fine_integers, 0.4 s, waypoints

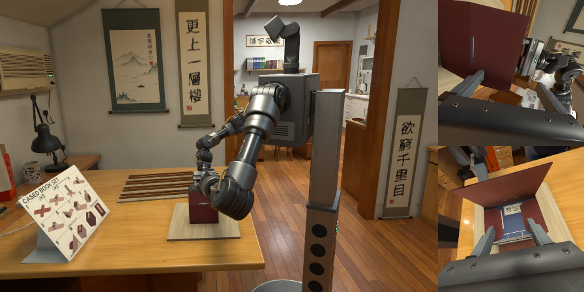R 422 111 123, -34 62 -71, 88 48 0, 68. L 361 144 196, 43 -80 -42, 20 -37 91, 110. Base. Camera -242 1252 706, 44 -86 -25, -89 -45 -2
42161,11141,12315,-12373,-20757,-5084,6818,36131,14385,19551,19565,4998,3135,10973,0,0,0

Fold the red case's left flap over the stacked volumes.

42204,11147,12221,-12376,-20765,-5082,6817,36635,13435,18694,18571,4816,3384,10969,2,0,9
